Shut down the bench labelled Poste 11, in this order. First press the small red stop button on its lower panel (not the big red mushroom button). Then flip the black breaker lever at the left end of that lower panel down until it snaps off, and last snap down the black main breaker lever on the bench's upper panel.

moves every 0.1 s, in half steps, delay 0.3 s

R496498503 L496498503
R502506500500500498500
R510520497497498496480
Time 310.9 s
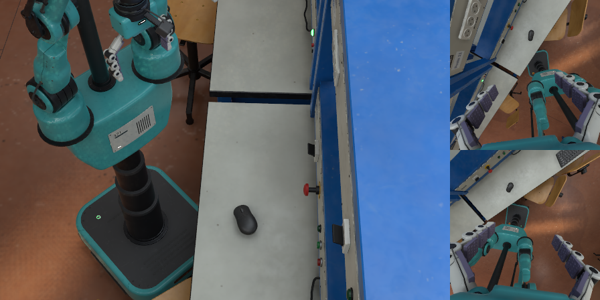C556 R445749481500600500425500434116e388753524 L495748539500600500425500434116e440748591

R525546490497494492500 L496496503
R540576484494492487461
R553600478491488481500
R561614472489486479474
R564618472488486477500
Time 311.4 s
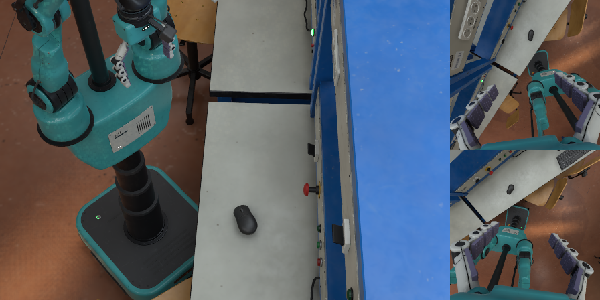C556 R449756480504600499426502432083e380750530 L495748539500600500425500434116e440748591

R564620472488486476472
R564620472488484474500
R564618472486484474472
R564618470486482472500
R566618472486482472473
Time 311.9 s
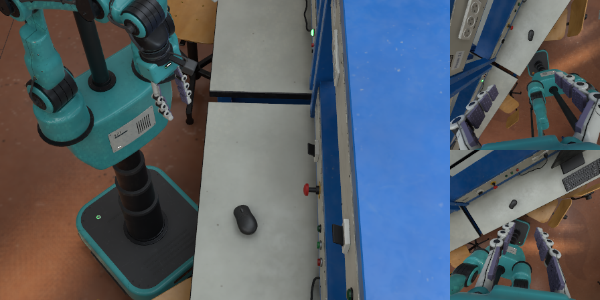C556 R462779474518598493433507426038e370748538 L495748539500600500425500434116e441748591

R566618470486482472500
R566618470485482470500
R566616470485482470500
R566616472485482470500
R566616472485480470500
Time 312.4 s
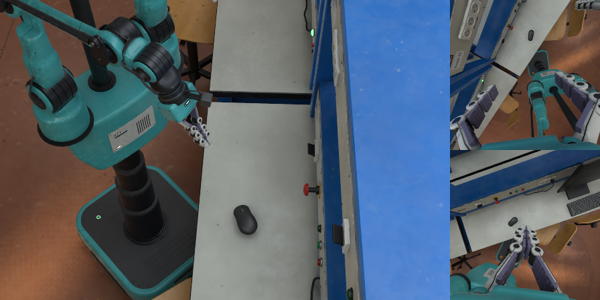C556 R476805468538592487445511417000e366748540 L495748539500600500425500434116e441748591

R566616470485480470500
R566618470485482470500
R566618470486482472500
R566618470486482472500
R566616470486482472500
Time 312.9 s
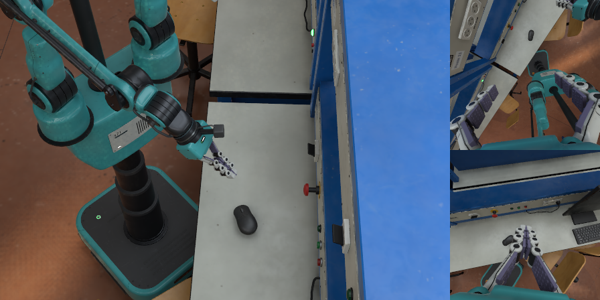C556 R491831461559579485460512409000e373748535 L495748539500600500425500434116e440748591

R564616470486482474500
R564618470486482474500
R564618470486484476500
R564618472486484476500
R564620472488484477500
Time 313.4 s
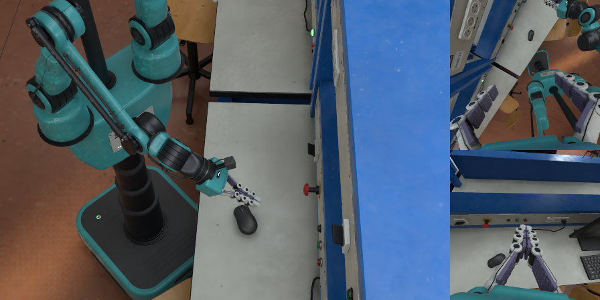C556 R507859454577562486476508403000e397758514 L495748539500600500425500434116e440748591

R564620472489486479500
R562618472491486479500
R561614472491488481500
R551598478492490487500
R538574484
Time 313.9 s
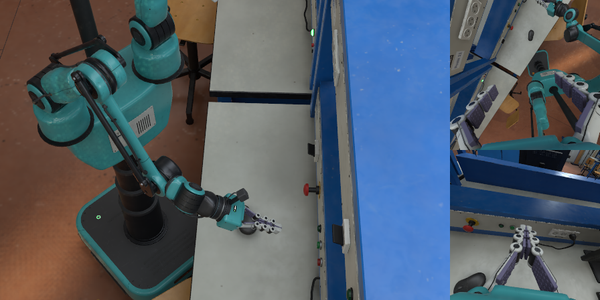C556 R521885448588546491488503401000e418782495 L495748539500600500425500434116e440748591

R523544492
R510520497500500500500
hold
hold
hold
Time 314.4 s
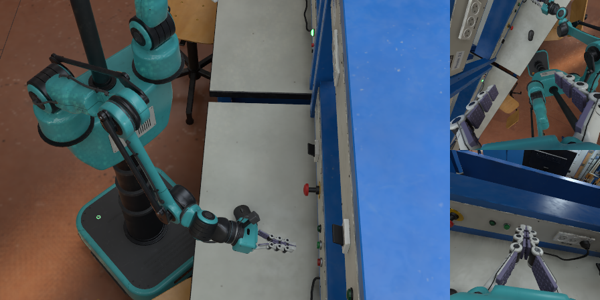C556 R530901444591541493493500400000e426800488 L495748539500600500425500434116e440748592

hold
hold
hold
R496492503
hold
hold
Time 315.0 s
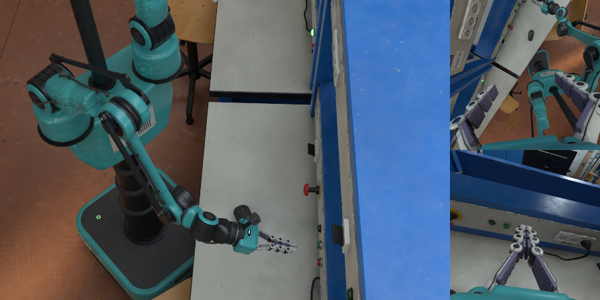C556 R530901444591541493493500400000e426800488 L495748539500600500425500434116e440748592

hold
hold
R496502501 L498502500e503506495
R496514501e502522498 L496514501e503518495
R496532501e502540498 L496534501e502536498
R498548500e502556498 L496550503e498548502
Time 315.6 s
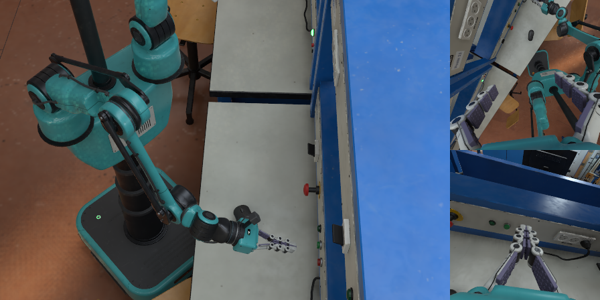C556 R530900444591541493493500400000e426800488 L495748539500600500425500434116e440748592

R498558500e504564497 L498558502e497554505
R498558500e504564497 L498558502e496554503
R498548502e502556500 L496550501e505554495
R498532502e498542500 L496532501e514548486
hold
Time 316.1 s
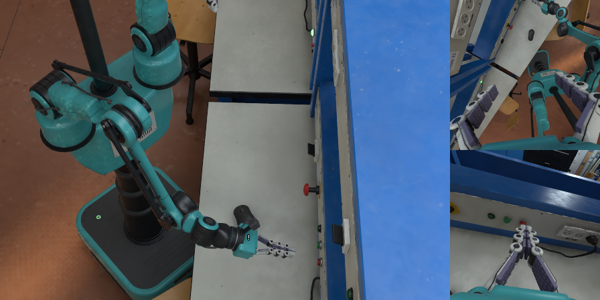C556 R529911444591541493493500400000e426810488 L495759539500600500425500434116e439758593

hold
hold
hold
R508506501
R522518501
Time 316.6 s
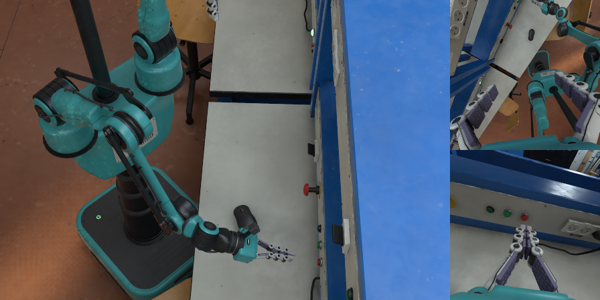C556 R529915444591541493493500400000e426815488 L495763538500600500425500434116e441764591

R548534499
R566546498
R573542499
R564530498
R549512501
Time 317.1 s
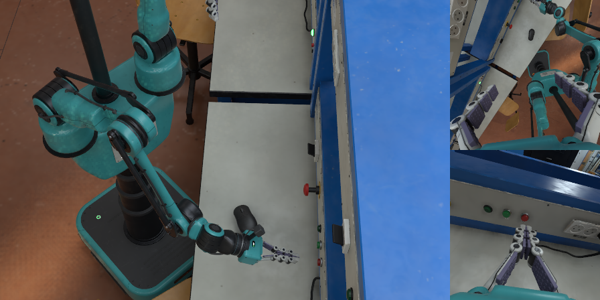C556 R535919444591541493493500400000e428818488 L495763539500600500425500434116e441763591

R532502499 L494498503
R522498499
R518496499
hold
hold
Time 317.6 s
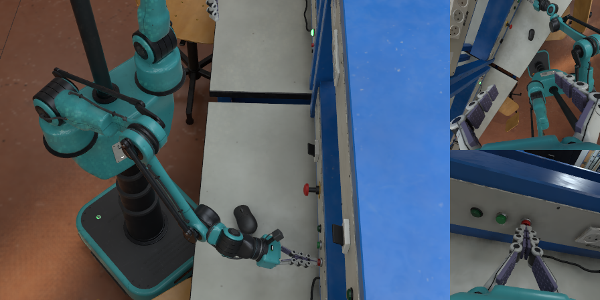C556 R547925444591541493493500400000e433829490 L495763539500600500425500434116e440763591

hold
hold
R491490505
R474484512
R448474530500498500500
R429466549500498502500
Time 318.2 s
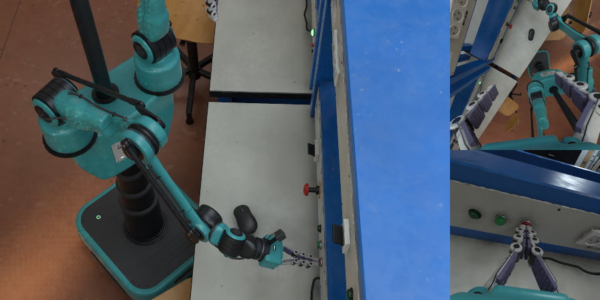C556 R548925444591541493493500400000e433829490 L494763538500600500425500434116e440763591

R431462579501500506500
R447462605501500508500 L494496503
R473468628500500510500
R493472637500500510500
R504474641502500512500
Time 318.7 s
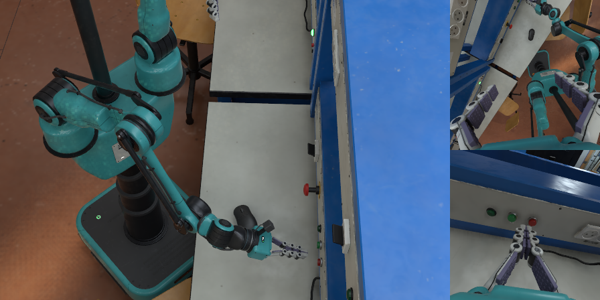C556 R538920451591542494493500400000e431819492 L495763539500600500425500434116e440763592

R507474640502500512500
R507474640502498512500
R508474642500498510500
R512478642502500510500
R516480641501500508500
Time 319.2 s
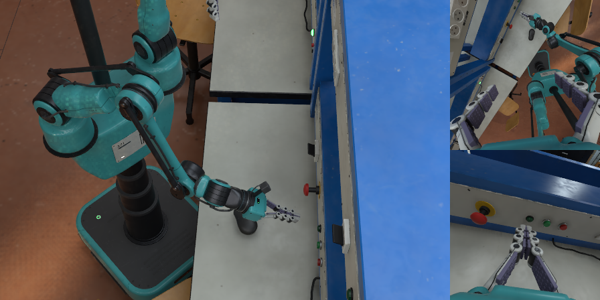C556 R536915479587549493492500400000e433806507 L495763539500600500425500434116e440764591

R524482640501500506500
R530486639
R539490636
R545496633
R547502624
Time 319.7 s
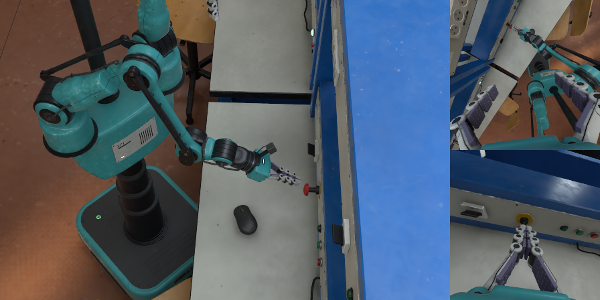C556 R539911508583555494493500400000e434798525 L495763539500600500425500434116e441764591

R543510611
R533524580
R518534550
R508538523
R500536510
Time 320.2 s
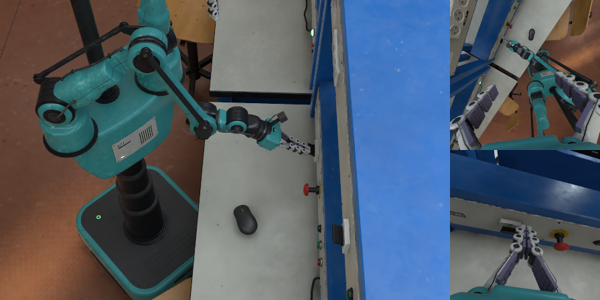C556 R549911536583556494493500400000e437800540 L495763539500600500425500434116e441764591

R498532502
R496526501
R498518500500500502500
hold
hold
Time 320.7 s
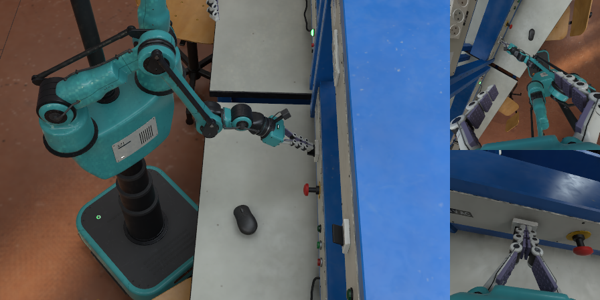C556 R552919542583555494493500400000e442808544 L495763539500600500425500434116e441764591

hold
hold
hold
R483488497
R468476491
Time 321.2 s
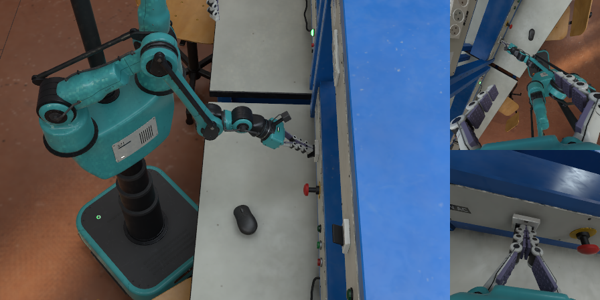C556 R552922542583556494493500400000e443810544 L495763539500600500425500434116e441764591

R446454476500500498500
R431432460
R432414442499500496500
R444402426499500494500
R463396415499500492500
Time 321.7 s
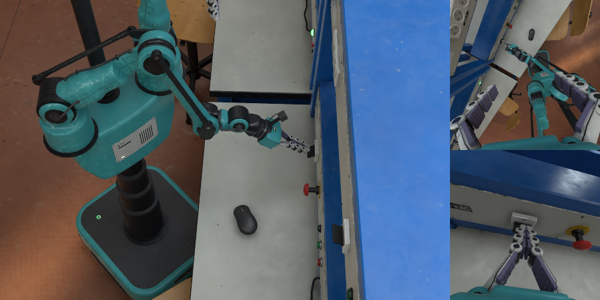C556 R548918541583556494493500400000e441806543 L495763539500600500425500434116e441764591

R478394408499500492500
R487394405498500490500
R493394404500500488500
R493392402500500488500 L494496501
R495390402500500486500
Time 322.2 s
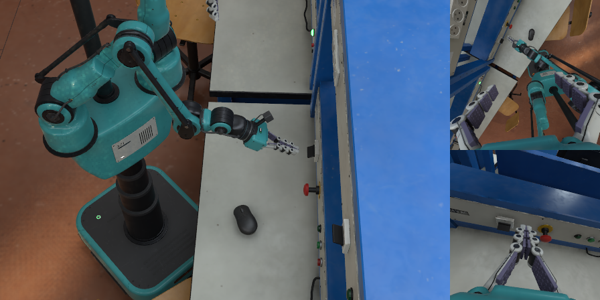C556 R538899525585553494493500400000e428789535 L495763539500600500425500434116e441764591

R495390402498500486500
R495392402498500486500
R495392402498500486500
R495392404500502486500
R495390404500502484500
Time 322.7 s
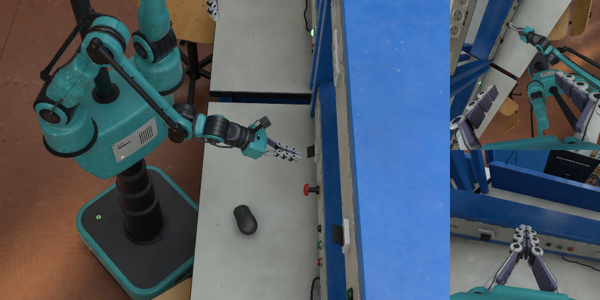C556 R537875503589546494493500400000e410777527 L495763539500600500425500434116e441764591

R495390404500500484500
R495390402498500484500
R495392402498500484500
R495392402498500484500
R495392402498500484500
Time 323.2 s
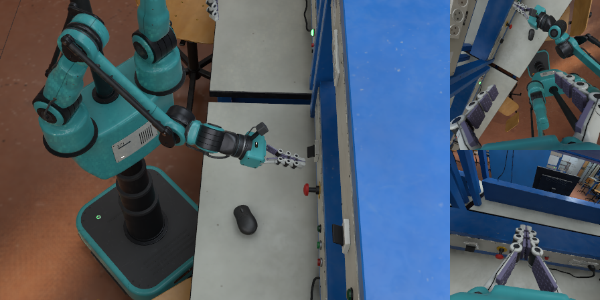C556 R536853482592538494493500400000e400772523 L495763539500600500425500434116e441764591

R495390402500502486500
R495390402500502486500
R495390404500500486500
R495392404498500486500
R495392404498500486500
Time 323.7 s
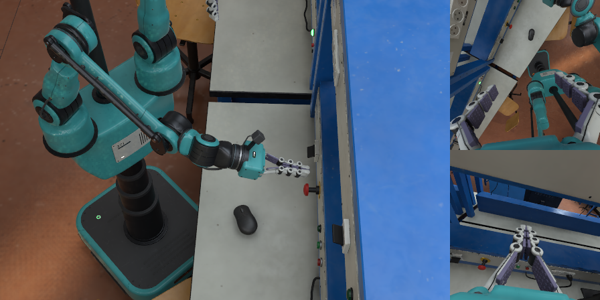C556 R535833463595530494493500400000e395771521 L495763539500600500425500434116e441764591

R495392404498500486500
R495392402498500486500
R497392401500500488500
R499396399500502490500
R502404396500502490500
